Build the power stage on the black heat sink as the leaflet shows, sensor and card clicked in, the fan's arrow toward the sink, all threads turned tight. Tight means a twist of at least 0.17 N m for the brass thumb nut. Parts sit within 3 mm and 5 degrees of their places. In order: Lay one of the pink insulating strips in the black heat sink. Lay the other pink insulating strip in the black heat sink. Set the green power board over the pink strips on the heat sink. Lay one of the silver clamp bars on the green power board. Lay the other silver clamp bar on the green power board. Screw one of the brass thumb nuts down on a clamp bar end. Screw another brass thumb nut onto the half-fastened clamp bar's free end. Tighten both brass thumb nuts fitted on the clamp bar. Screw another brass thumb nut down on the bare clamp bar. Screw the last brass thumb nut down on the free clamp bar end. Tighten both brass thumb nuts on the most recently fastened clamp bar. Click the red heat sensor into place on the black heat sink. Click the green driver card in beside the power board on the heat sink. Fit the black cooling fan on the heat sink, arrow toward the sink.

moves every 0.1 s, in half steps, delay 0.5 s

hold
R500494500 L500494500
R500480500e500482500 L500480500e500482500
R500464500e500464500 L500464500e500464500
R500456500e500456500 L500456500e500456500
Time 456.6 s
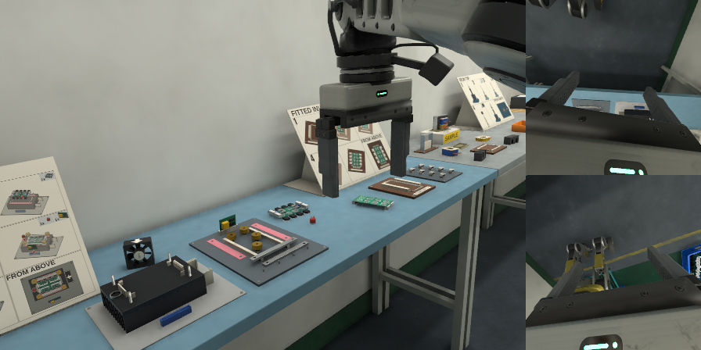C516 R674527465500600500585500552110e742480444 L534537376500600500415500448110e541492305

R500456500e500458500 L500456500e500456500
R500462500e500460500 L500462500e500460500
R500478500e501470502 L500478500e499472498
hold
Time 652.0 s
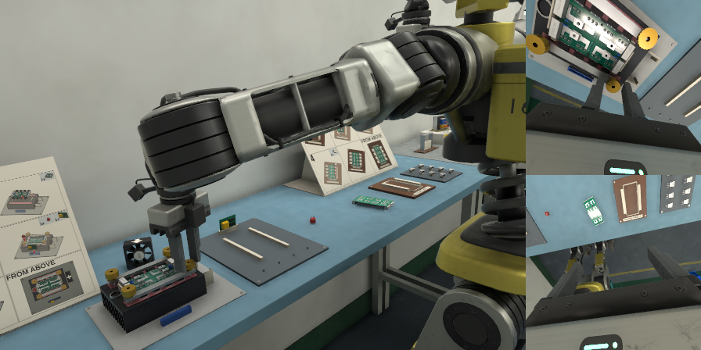C516 R601515519500600500575500566110e672467511 L461586418501600500530500595031e483515352

L500500500500382500500
L500500500500382500500
L500500500500382498500
L500500500500382498500
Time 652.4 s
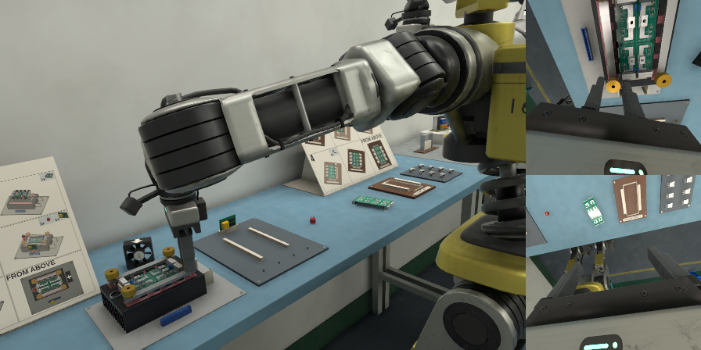C516 R601515519500600500575500566110e672467511 L461586418500600501444500583031e483515351

L500500500500382500500e499496502
L500500500500382500500
L498500500500382500500
L500500500500382500500
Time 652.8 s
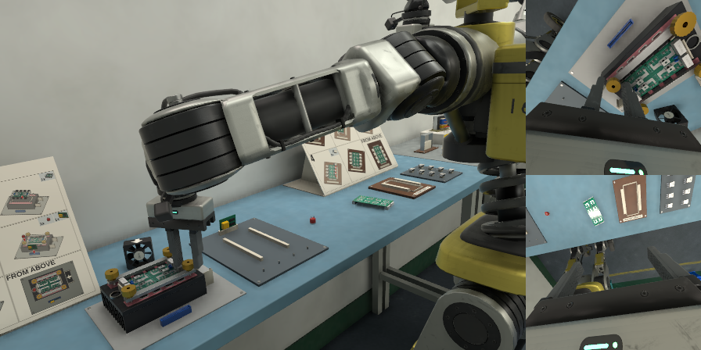C516 R601515519500600500575500566110e672467511 L461586418500600501400500508031e484515351

L500500500500382500500
L500500500500382500500
L500500500500382500500
L500500500500382500500
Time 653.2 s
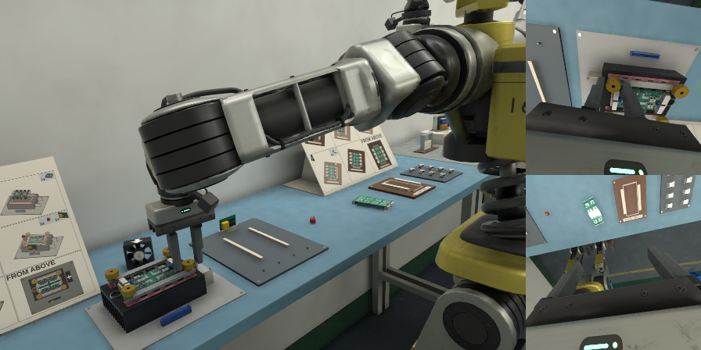C516 R601515519500600500575500566110e672466511 L461586418499600501432500427031e483515351

L500500500500382500500
L500500500500382500500e498494500
L500500500500382500500
L500500500500382500500
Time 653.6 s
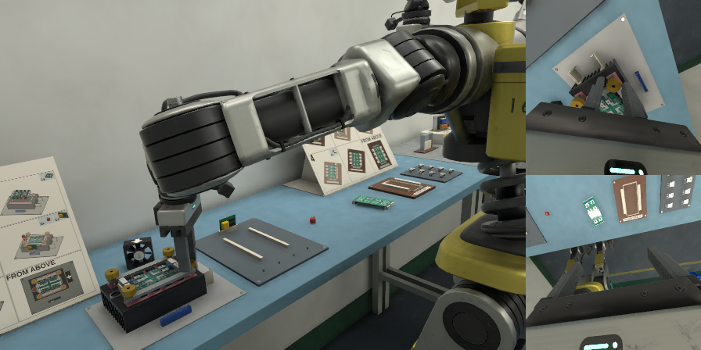C516 R601515519500600500575500566110e672466511 L461586418499600500514500401031e483516351

L502500500500390500500
L500500500500432500500
L500500500500476500500
hold
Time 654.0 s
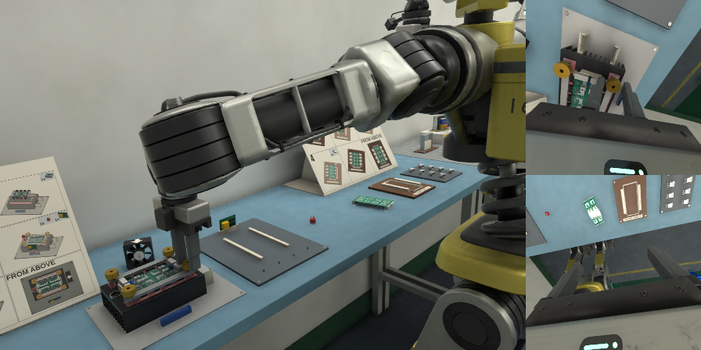C516 R601515519500600500575500566110e672467511 L461585418499600499586500450031e483516352

hold
L500500500500550500480
L500500500500600500500
L500500500500618500500
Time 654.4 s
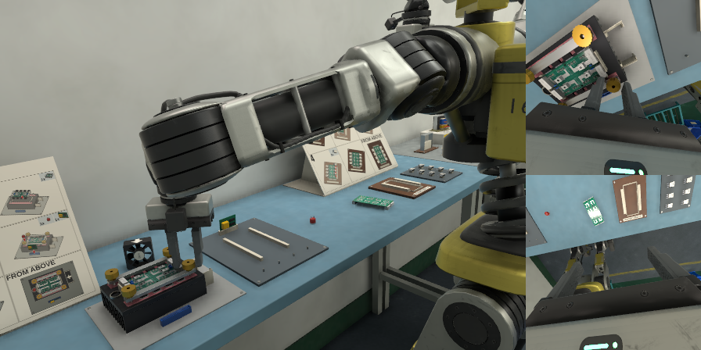C516 R601515519500600500575500566110e672467511 L461586418500600499600500501031e483516352

L500500500502618500500
L500500500502618500500
L500500500500618500500
L498500500500618500500
